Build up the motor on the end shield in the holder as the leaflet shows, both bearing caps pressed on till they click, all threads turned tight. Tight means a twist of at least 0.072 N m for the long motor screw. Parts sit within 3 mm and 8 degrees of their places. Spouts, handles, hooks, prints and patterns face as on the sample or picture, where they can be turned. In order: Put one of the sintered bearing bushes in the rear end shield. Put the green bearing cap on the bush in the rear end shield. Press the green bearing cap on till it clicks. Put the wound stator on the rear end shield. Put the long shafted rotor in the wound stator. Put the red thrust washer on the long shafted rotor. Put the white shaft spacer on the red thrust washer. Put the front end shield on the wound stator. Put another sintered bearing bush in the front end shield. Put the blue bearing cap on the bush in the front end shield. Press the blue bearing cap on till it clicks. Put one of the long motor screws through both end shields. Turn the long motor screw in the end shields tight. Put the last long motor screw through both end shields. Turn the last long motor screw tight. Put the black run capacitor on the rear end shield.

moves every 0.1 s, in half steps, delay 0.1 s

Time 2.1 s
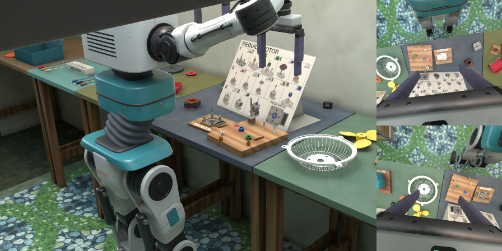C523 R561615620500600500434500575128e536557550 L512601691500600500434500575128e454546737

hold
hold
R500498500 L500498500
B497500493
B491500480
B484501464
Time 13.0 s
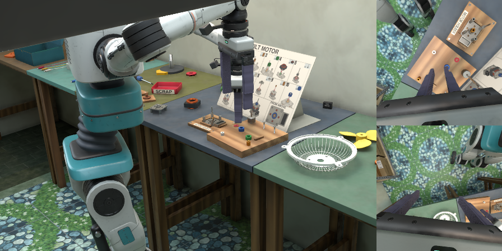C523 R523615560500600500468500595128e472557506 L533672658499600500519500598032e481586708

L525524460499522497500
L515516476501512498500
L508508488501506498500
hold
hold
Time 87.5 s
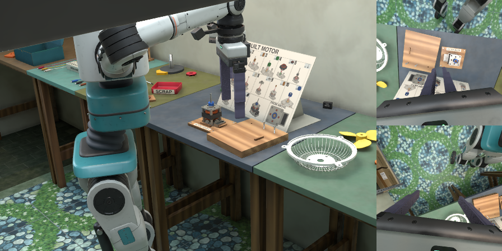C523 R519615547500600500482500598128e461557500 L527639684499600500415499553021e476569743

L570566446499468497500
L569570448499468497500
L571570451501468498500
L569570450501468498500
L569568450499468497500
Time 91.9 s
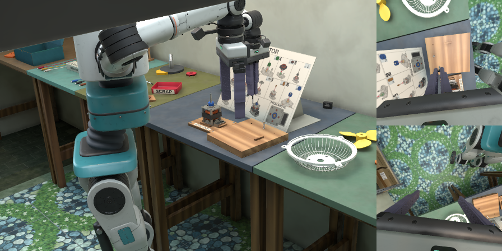C523 R519615547500600501482499598128e461557500 L544652674500600500422500437008e491574724

L445494546500464500500
L445494546502464501500
L445496548501464503500
L445500548499462502500
L448510545499464502500
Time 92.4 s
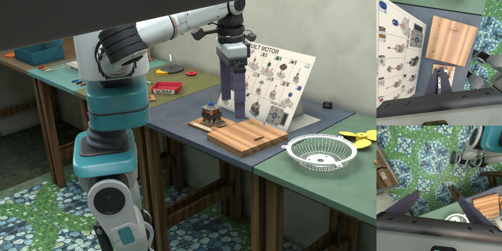C523 R519615547500600501482499598128e461557500 L529650687501600500449500414008e479571740

L451518542499466502500e457498538
L459520537502470501500e464500530
L467518528502476501500
L476514519499484502500
L488508511499490502500
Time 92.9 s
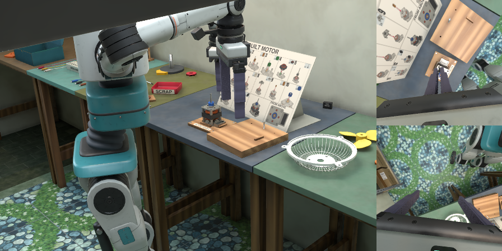C523 R519615547500600500482499598128e461557500 L517655697500600500475500403008e467572751

L496502505
L499500502
hold
hold
L499510502501500498500
L499520502
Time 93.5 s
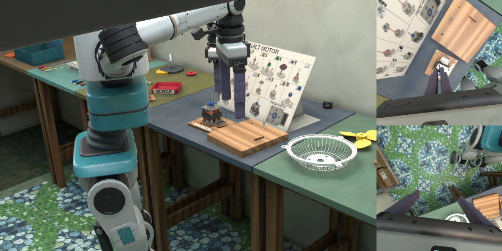C523 R519615547500600500482500598128e461556500 L516656698500600500478500403008e466572752

L500524500
L500524500
L501526498
L501528498
L501526498
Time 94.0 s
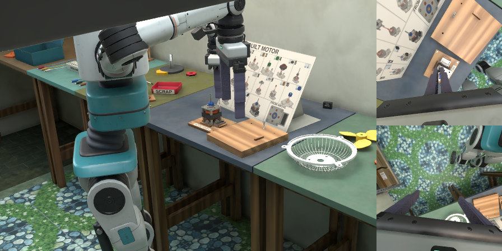C523 R519615547500600500482500598128e461556500 L516663698500600500478500403008e467575752

L500522500
L500524500
L499532502
L497540501
L497540501
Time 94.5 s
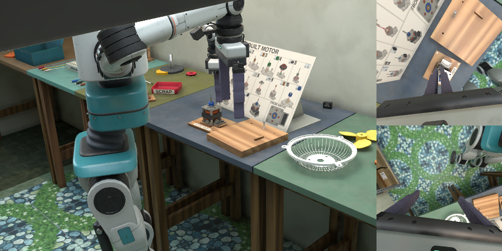C523 R519615546500600501482500598128e461556500 L516667698501600500478500403008e468577751

L500516500
hold
hold
hold
L500498500500544500500e500494500
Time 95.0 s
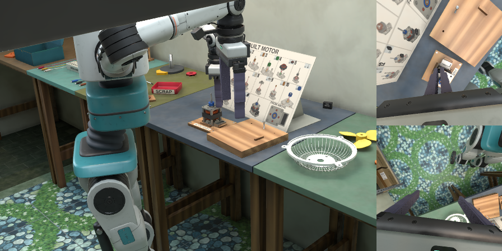C523 R519615547500600500482500598128e461556500 L516671698500600500478500403008e468579751

L500498500500590500500
L501500498500604500500
L500500500499604502500
L500500500499604502500e500498500
L500500500500604500500
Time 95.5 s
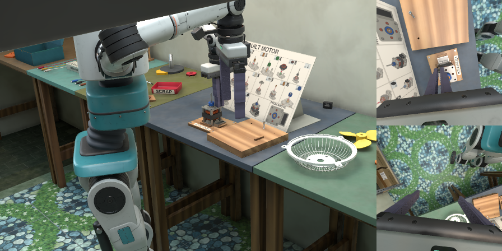C523 R519615547500600500482500598128e461556500 L516671698500600500413500451008e468579751

L498500499500606500500
L498500499500606500500e501494498
L498500499499604502500
L500500500499604502500
L500500500500604500500
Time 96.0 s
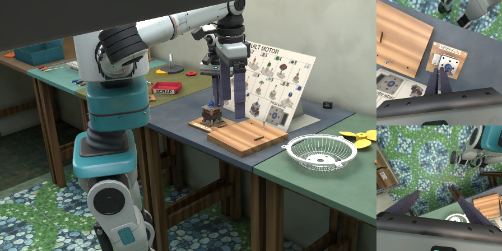C523 R519615547500600500482500598128e461557500 L516671698500600500412500547008e468578751

L498500499500606500500
L498500499502606501500e503492497
L500500500500604500500
L500500500500604500500
L500500500500604500500
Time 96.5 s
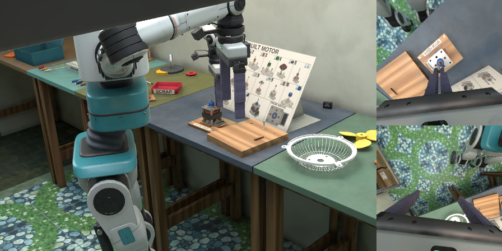C523 R519615547500600500482500598128e461557500 L516671698500600500492501600008e468578751

L500500500502606501500
L500500500500600500510e503494497
L500500500500562500505
hold
hold
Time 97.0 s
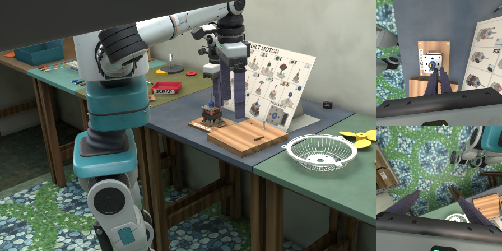C523 R519615547500600500482500598128e461556500 L516671698500600500565500576011e469578751

L500500500500492500500
L500500500500454500500
L500500500500412500500
L500500500500394500500
L499500502500392500500e500500500
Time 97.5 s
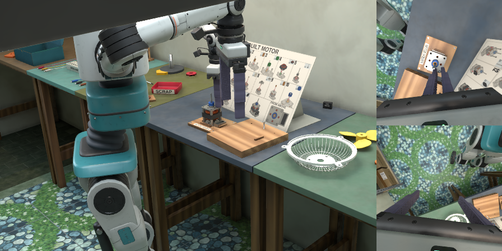C523 R519615547500600500482500598128e461556500 L516671698500600500525500597013e469579751

L500500500500390500500
L502500501500390500500
L500500500500392500500e500498500
L500500500500392500500
L501500498500392500500
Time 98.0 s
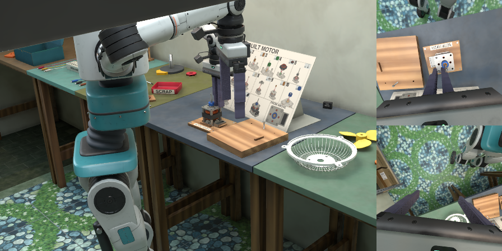C523 R519615547500600500482500598128e461556500 L516671698500600500429500571013e469579751

L501500498498390499500e501498498
L500500500500390500500
L500500500500392500500
L500500500500392500500
L499500502500390500500
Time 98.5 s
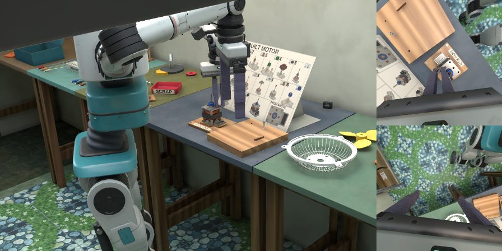C523 R519615547500600500482500598128e461557500 L516671698500600500403500474013e469579751

L500500500501390498500e500496500
L500502500501392498500
L500500500500392500500
L500500500500390500500e500500500
L500500500500390500500
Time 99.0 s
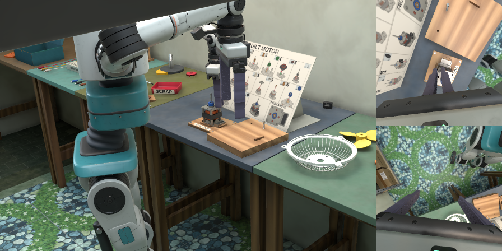C523 R519615547500600500482500598128e461556500 L516671698500600500474500404013e469579751

L501500498500392500500
L500500500500392500500e500498500
L500502500500392500500
L500500500500390500500
L500500500500390500500e500498500
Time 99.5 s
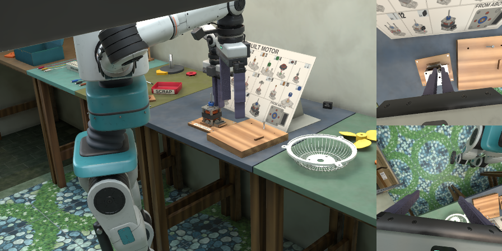C523 R519615547500600500482500598128e461556500 L516672698500600500570500428013e469579751

L500500500500392500500
L500500500500392500500
L500500500500390500500
L500500500500398500500e500498500
L500500500500438500500
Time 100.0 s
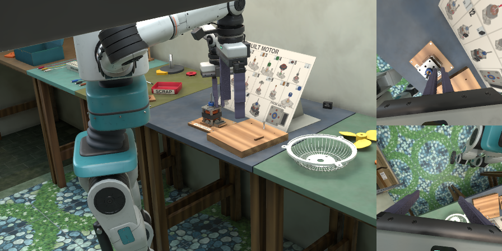C523 R519615547500600500482500598128e461556500 L516671698500600500597500524013e468580751

L500500500500478500500
hold
hold
L498500499500502500487
L498500499500510500500
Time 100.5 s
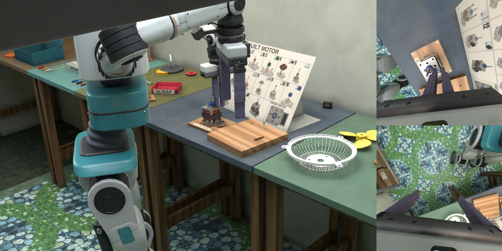C523 R519615547500600500482500598128e461556500 L516671698500600500591500542013e468579751

L500500500500548500500
L500500500500588500500
L500500500500604500500e504494495
L500500500500608500500
L498500499500610500500
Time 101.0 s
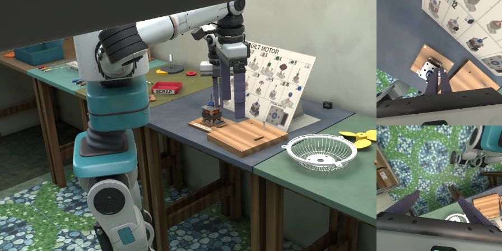C523 R519615547500600500482500598128e461557500 L516671698500600500597500477008e468579751

L498500499500608500500
L498500499500608500500
L498500499500610500500e503494497
L498500499500610500500
L498500499500608500500
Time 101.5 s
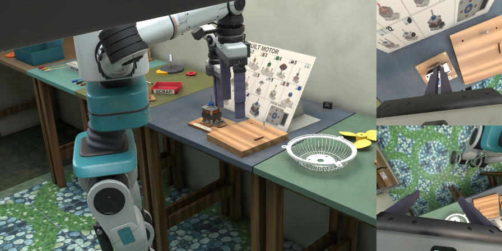C523 R519615547500600500482500598128e461557500 L516671698500600500529500404008e469579751

L498500499500608500500
L498500499500610500500
L498500499500610500500e500496500
L497500501500608500500
L500500500500610500500
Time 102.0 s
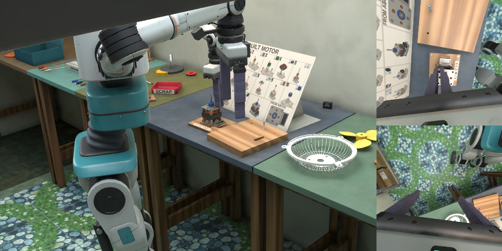C523 R519615547500600500482500598128e461556500 L516672698500600500432500427008e469579751

L500500500500610500500
L500500500500610500500e500496500
L500500500500608500500
L500500500500608500500
L499500502500610500500e501494498
